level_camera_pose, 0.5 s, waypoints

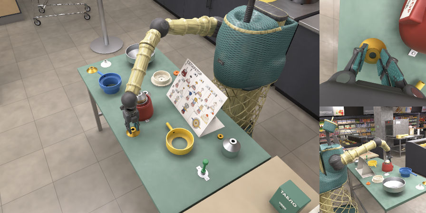R -159 1154 965, 0 100 -1, 86 0 51, 36. Base. Camera 1192, 0 71 70, 100 0 0
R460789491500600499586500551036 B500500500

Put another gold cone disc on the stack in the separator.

R460784491500600499587500550028
